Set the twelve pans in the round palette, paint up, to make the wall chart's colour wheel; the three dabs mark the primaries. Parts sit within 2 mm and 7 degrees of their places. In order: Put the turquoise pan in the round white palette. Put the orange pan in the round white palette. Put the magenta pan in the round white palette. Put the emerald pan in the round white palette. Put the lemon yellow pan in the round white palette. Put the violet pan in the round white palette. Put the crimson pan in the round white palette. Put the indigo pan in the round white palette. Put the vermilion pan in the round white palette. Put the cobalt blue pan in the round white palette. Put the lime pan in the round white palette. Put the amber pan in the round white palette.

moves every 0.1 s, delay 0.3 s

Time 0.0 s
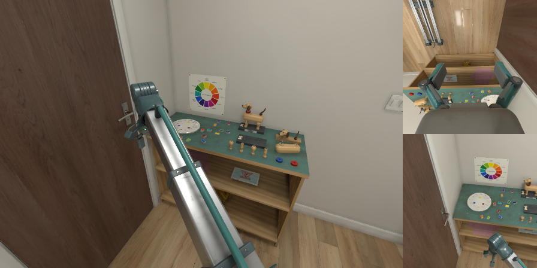C530 R454599389500600500408500539096e465553369

hold
R500499500
R500495500e500495500
R500489500e500489500
R500483500e500483500
R500477500e500477500
R500471500e499471500
R500466500e500466500
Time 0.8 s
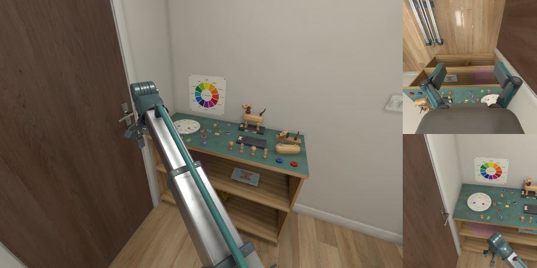C531 R453605390500600500408500539096e464559371

R500466500e500466500
R500467500e500467500
R500469500e500469500
R500469500e500469500
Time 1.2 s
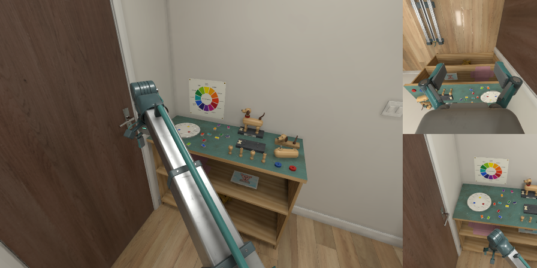C530 R457593386500600500408500539096e468547367

R500469500e500469500
R500469500e500469500
R500470500e500470500
R500470500e500470500
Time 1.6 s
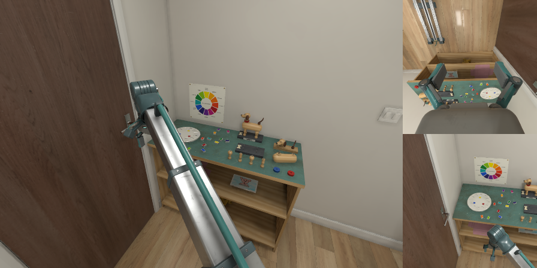C530 R453596390500600500408500539096e465550370

R500470500e500470500
R500471500e500471500
R500471500e500471500
R500471500e500471500
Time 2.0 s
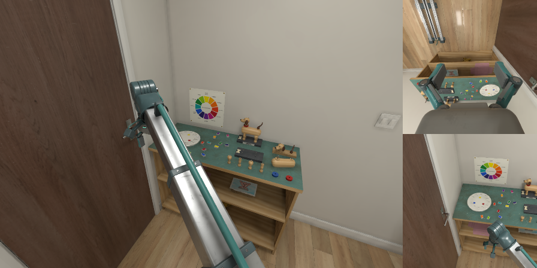C530 R454597390500600500408500540096e465550371

R500470500e500470500
R500470500e500470500
R500471500e500471500
R500471500e500471500
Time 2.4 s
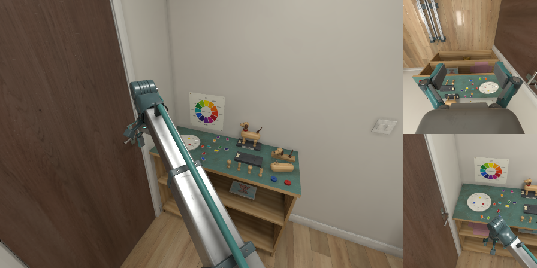C530 R454601387500600500408500539096e466555367

R500472500e500472500
R500474500e500474500
R500479500e501478500
R500486500e501485500
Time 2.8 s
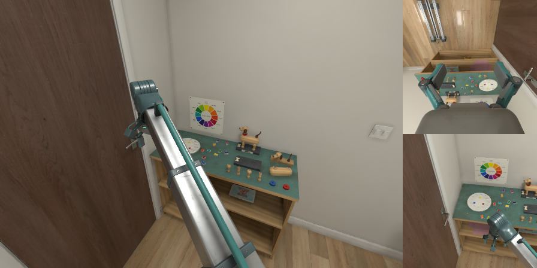C531 R456595385500600500408500538096e468548366

R500492500
hold
hold
hold
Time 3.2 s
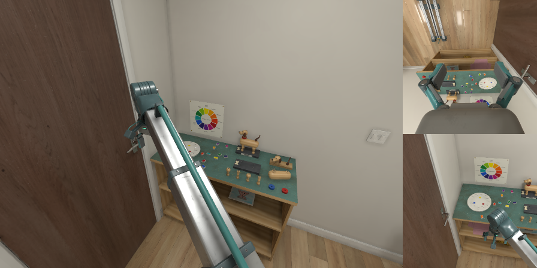C531 R455601389500600500408500539096e467554369

hold
B505500500
B514500500
B525500500
B535500500
B544500500
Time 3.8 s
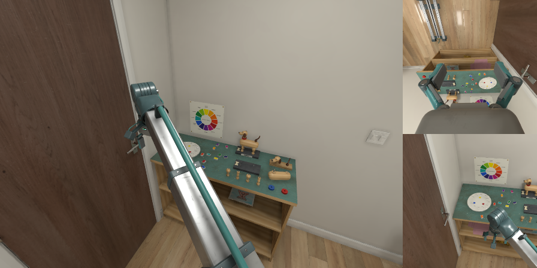C531 R455601389500600501408500539096e468555371

B552500500
B559499500
B564499500
B568500499
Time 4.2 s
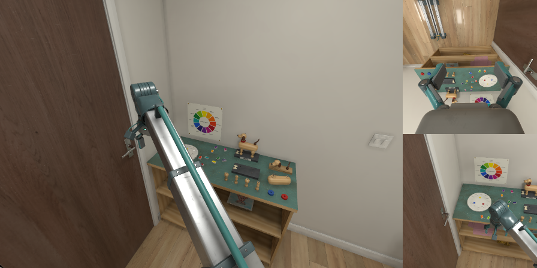C531 R457600393500600501408500539096e470554377

B570500499
B570500500
B569500500
B566500500
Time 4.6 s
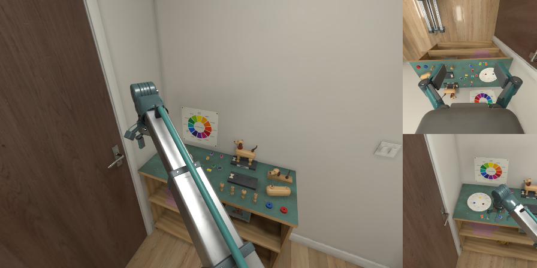C531 R458600396500600500408500539096e471554380

B562500500
B556500500
B550500500
B542500500
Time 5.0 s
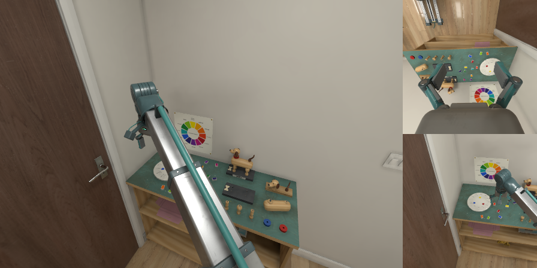C530 R458599392500600500409500541096e470553375

B532500500
B522500499
B512500500
hold
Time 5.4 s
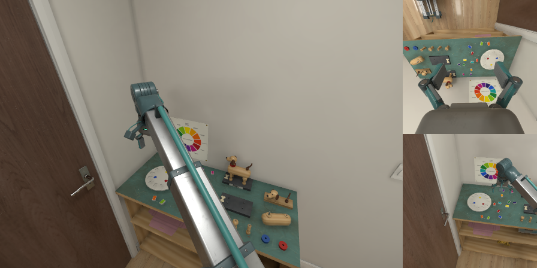C531 R456601393500600500408500540096e468554374

hold
hold
hold
hold
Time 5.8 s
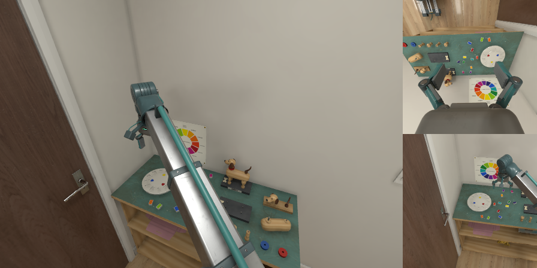C531 R449605386500600500408500538096e461559366

hold
hold
R502506504500502502500
R503514510501505505500
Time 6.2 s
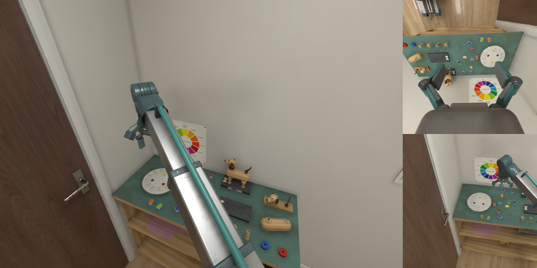C530 R454599388500600500408500539096e466553368

R506525517501509509500
R508534523502512512500
R510540528501515515500
R511543530501517516500
R511545531500518517500
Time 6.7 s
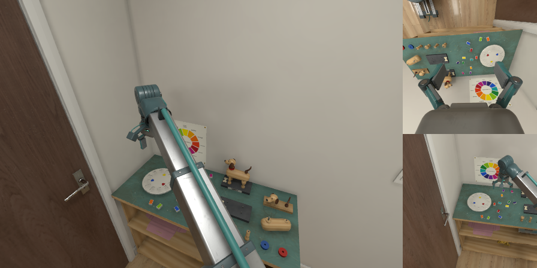C530 R455604391494600501411494545096e471559371

R510544531500518517460
R510544530499518517460
R510543530499519516460
R510542529498519516500
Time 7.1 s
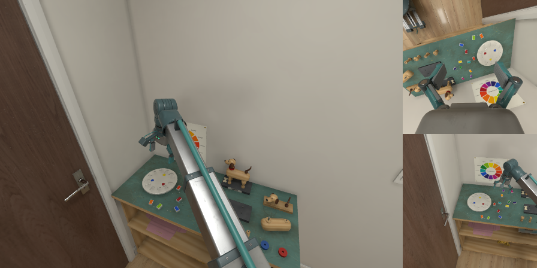C530 R458618401477597505423479560096e483573377

R510541529497519516500
R510541528497519515500
R510540528496519515500
R510539527496519515460
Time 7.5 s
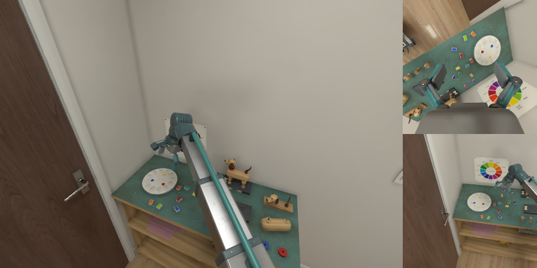C530 R461632410461592509442468575096e493588383

R510539527495519515460
R510539527495519515467
R510539527495519515500
R510539526495519515500
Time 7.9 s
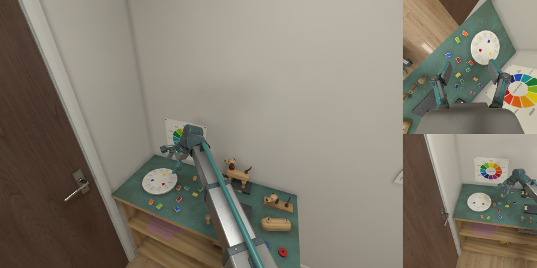C530 R464645419449585515465464586061e502603388

R510539526495519514500
R510538526494519514500
R509538526494519514500
R510538526493519514500
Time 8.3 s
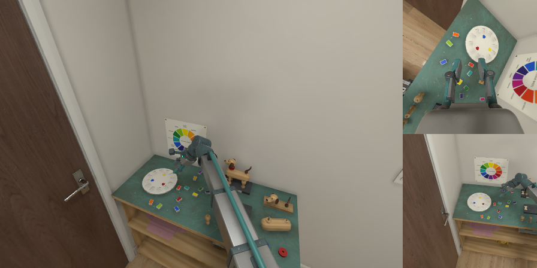C530 R468658428439576522491465593036e509618392

R509539525493519514500
R509539525493519514500
R510539525493519514500
R510539525493519514500
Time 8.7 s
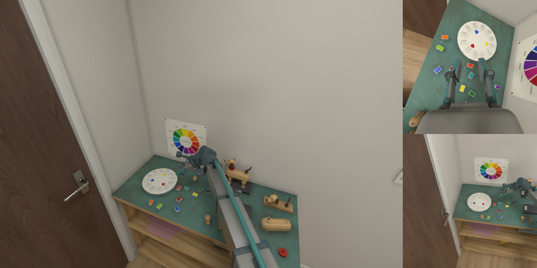C530 R471670437433568530516473595036e514633395

R510539524492519513500
R509538523493518512500
R508535521493517511500
R507530517495513509500
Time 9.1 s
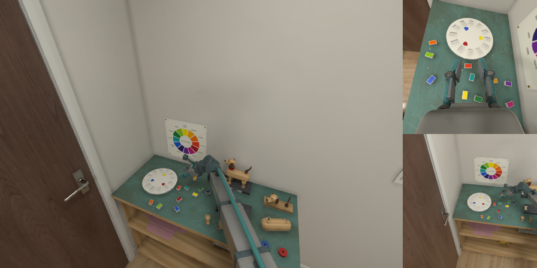C530 R474683445430560540539485591036e518648398

R505524513496510507500
R503516507
hold
hold
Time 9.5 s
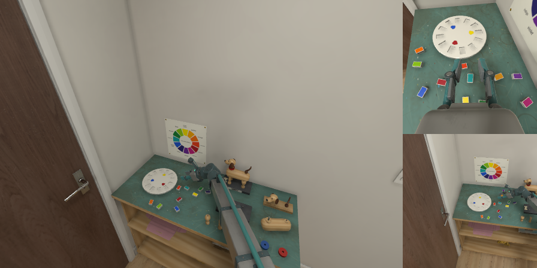C530 R476694451431555547555497583036e520659400

hold
hold
R501504498
R502509496500501500500
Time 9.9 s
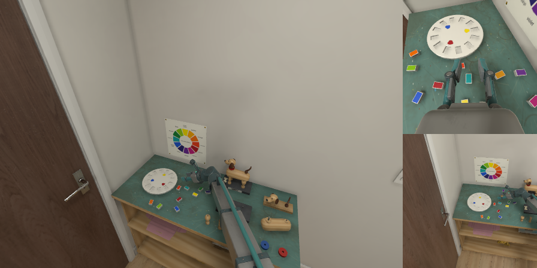C530 R477697452431554549558500581036e520661400

R503519494
R503528493
R502530494499501500500
R501526496
R501517498
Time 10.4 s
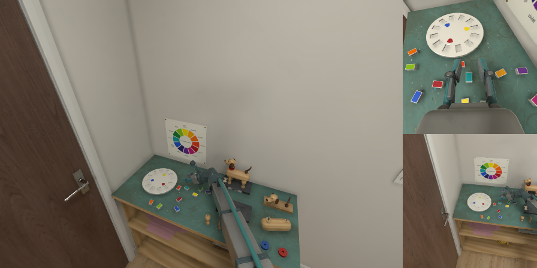C530 R477700451432554550559500581036e520666398

R500508499
hold
hold
hold
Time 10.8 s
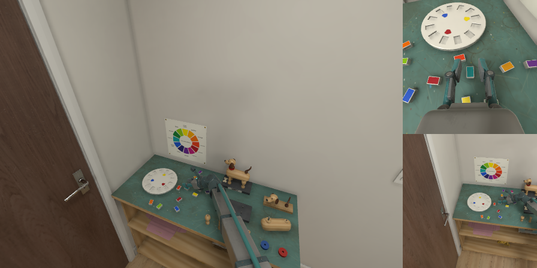C530 R478708450432554550559500580036e520671398

R500508500500500499500
R500515500500499499500
R500520499
R500519500
R500514500
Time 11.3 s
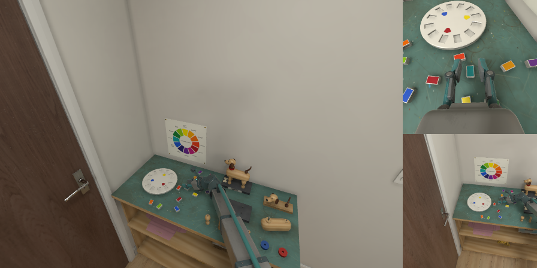C530 R478709450432554550559500580036e520673398

R500508500
R500504500
hold
R500501500500500500480
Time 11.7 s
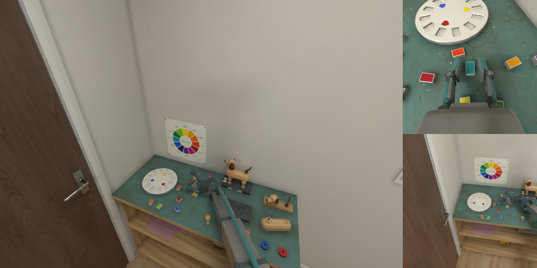C530 R478715450432555549559500581036e520677398

hold
hold
hold
hold
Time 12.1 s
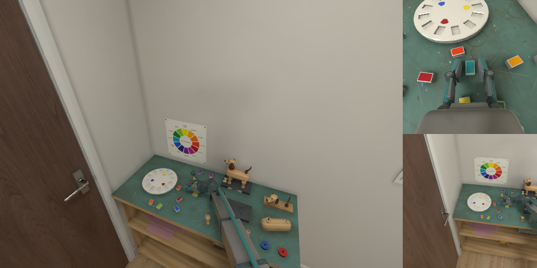C530 R478716450432555549559500581036e520678398

hold
hold
hold
R500491500501500500500
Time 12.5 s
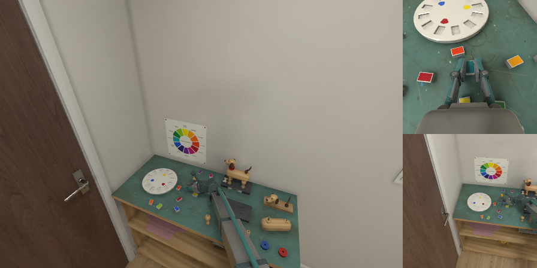C530 R478716450432555549559500581019e520678398

R497482501502500500500
R486473505503498500500
R471470510503497500500
R456473517503495501500
R446478521502494501500
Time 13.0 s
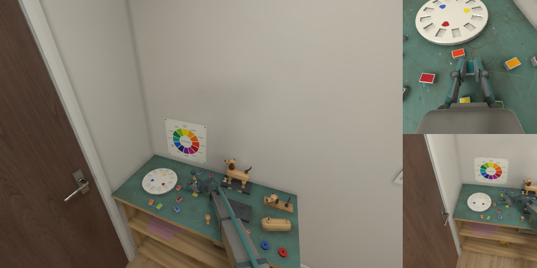C530 R477711450432554550558499581019e519674398

R440484523501493501500
R438488524501493500500
R437492524500493500500
R436494524500494500500
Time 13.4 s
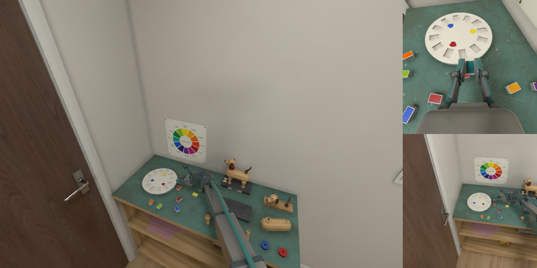C530 R461704456429552547553497585019e507668406

R437497525499494500500
R436500524499494500500
R437503525499494500500
R438506524499494500500
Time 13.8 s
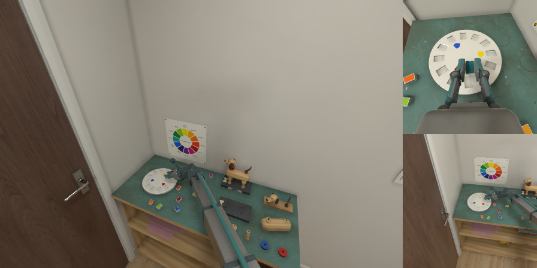C530 R441701464426553541547497588019e490667417

R444511522499495500500
R451515519498496499500
R466519513498497499500
R479519508498498499500
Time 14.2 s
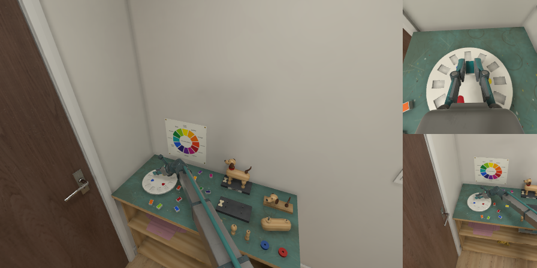C530 R421703472423553536541498591019e473668428

R490515503
R497508501499500500500
hold
hold
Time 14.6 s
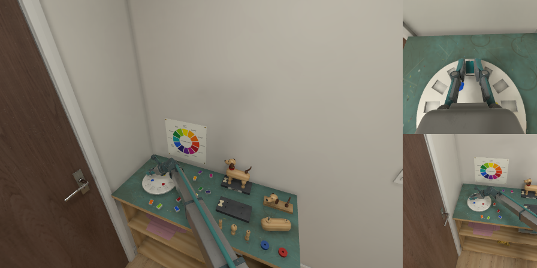C530 R412709475423555533539499592019e465673434

hold
R500503500
R499506500
R499508500
R499508500
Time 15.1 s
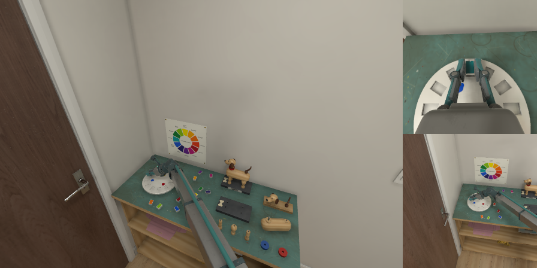C530 R412710475423555532539500592019e465673434

R500507500
R500506500
hold
hold
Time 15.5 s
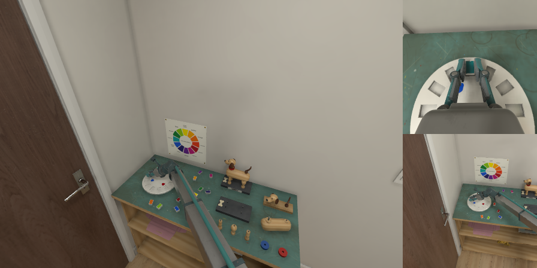C530 R411712475423555532539500592019e464676434

hold
R500501500500500500512
hold
hold
hold
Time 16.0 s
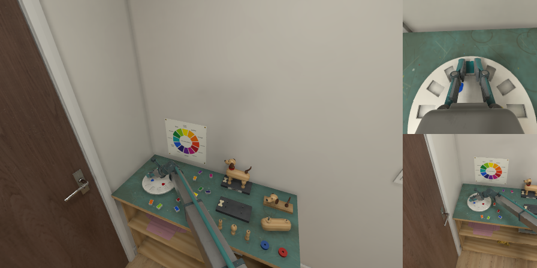C530 R411713475423555532539500592019e464677434

hold
hold
R501491499501500500500
R502482495502499501500
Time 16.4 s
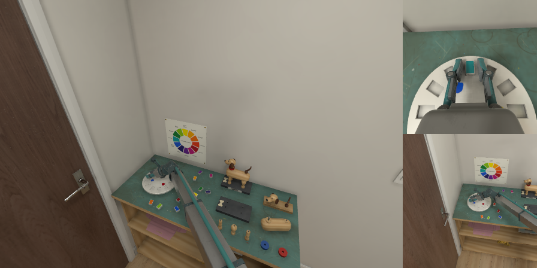C530 R411713475423555532539500592031e464677434

R506473482502497501500
R510470466502493500516
R515474450502490499500
R518481440501488499500
R519488434501487499500
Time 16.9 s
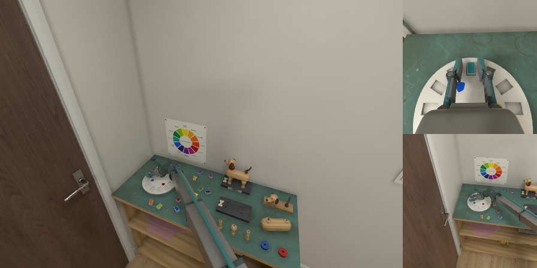C530 R412708472422554532537499593031e467671430

R519493432500487499500
R519498431499486499500
R520503432499486499500
R519509437498487500500
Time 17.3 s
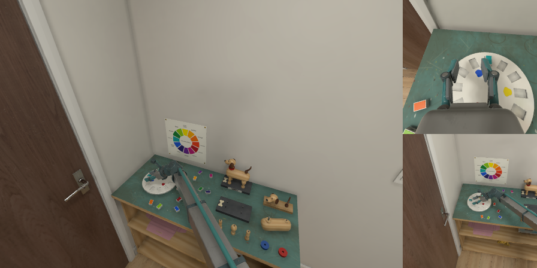C530 R418702454419554523525497597047e474666416

R516513444498489500500
R511517459498491500500
R507518474498494499500
R504514487498497499500
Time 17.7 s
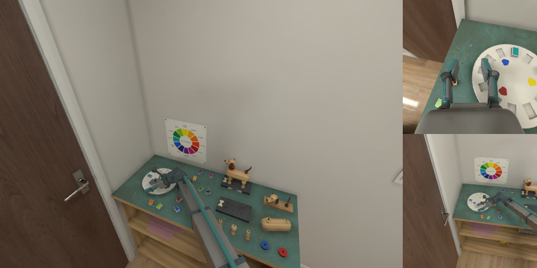C530 R424703432417555510511497599047e481667402

hold
hold
hold
hold
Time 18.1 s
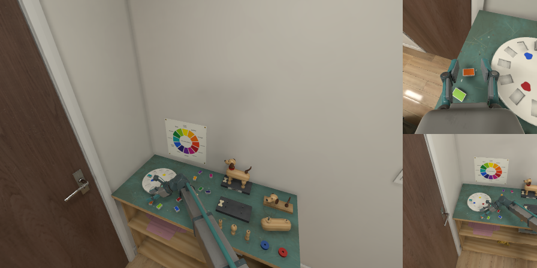C530 R426708423417556504505499600047e483670398

R499508500
R499515499
R499520499
R500519499
R500514500
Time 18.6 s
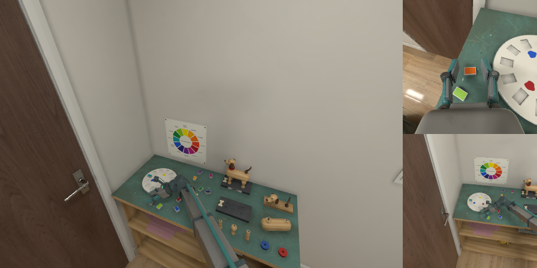C530 R427709423417556504504500600047e482672398

R500509500
R500505500
hold
hold
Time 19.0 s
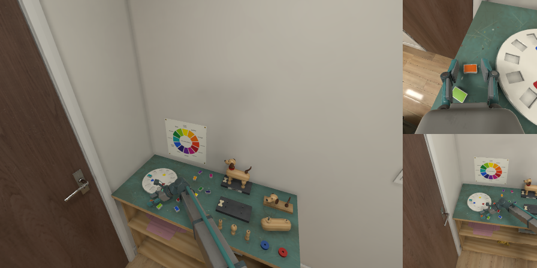C530 R426715423417556504504500600047e482677398

R500500500500499500480
hold
hold
R500500500500500500500
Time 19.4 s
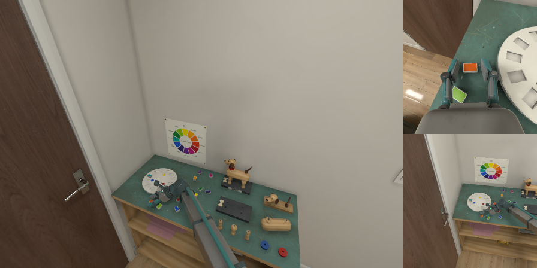C530 R426716423417556504504500600047e482677398

hold
hold
hold
R500500500500500500496
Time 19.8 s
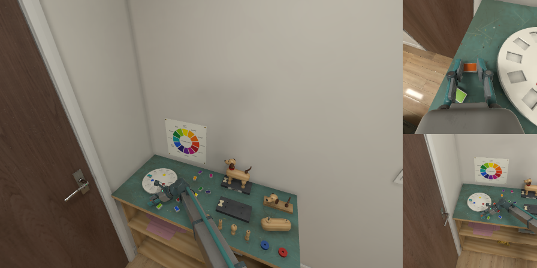C530 R426716423417556503504500600030e482677399

hold
hold
hold
hold
R500491500501500500500
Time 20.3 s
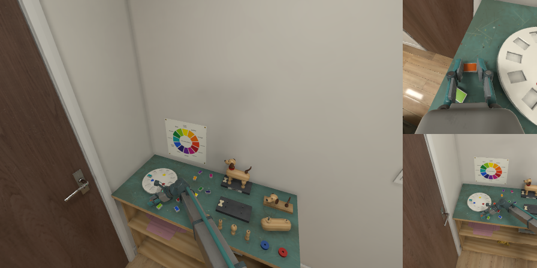C530 R426716423417556503504500600030e482677398

R501482501502502501500
R504474506504507502500
R508474512505513503500
R511478517506519504500
R512483520506521506500
R513487521507522507500
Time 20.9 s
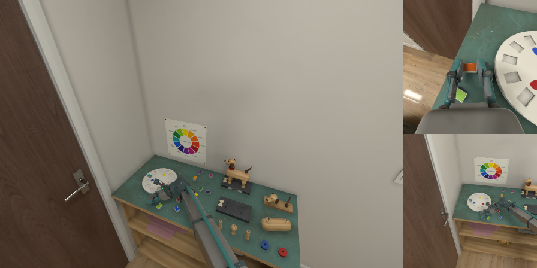C530 R427710424417555508508497600030e484672396

R514490522507522508500
R514492522507522509500
R514494522507522509500
R514496522507522509500
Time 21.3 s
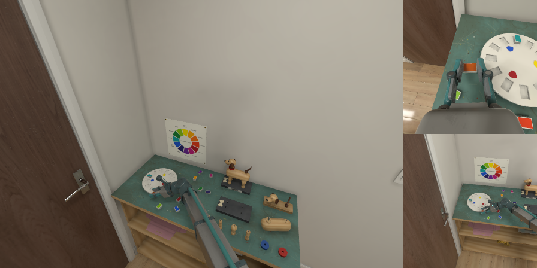C530 R431705430418548530530492595030e487671390

R514497522507523509500
R514497522506523508500
R514497523505523507500
R514498523503524505500
